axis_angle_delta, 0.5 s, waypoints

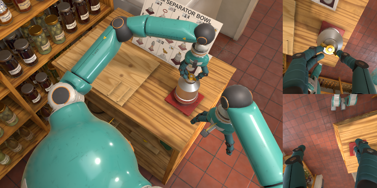R 386 -195 1075, 0 0 -100, 0 100 0, 126, tips 0 -75 146, 12 74 147, -12 74 147. L 555 43 1008, 0 0 -100, 50 -87 0, 32, tips 0 26 146, 12 -23 147, -12 -22 147. Base. Camera 16 -271 1814, 34 40 -85, 77 -64 0

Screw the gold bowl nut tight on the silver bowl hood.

right position: 0.0 0.0 0.0
left position: -0.1 0.3 0.0; rotation: 0.00 0.00 -1.00 32.9; gripper: 2.8; thumb: 0.0 -0.4 -0.1; index: 0.0 0.0 0.0; middle: 0.0 0.0 0.0
base: 0.0 0.0 0.0
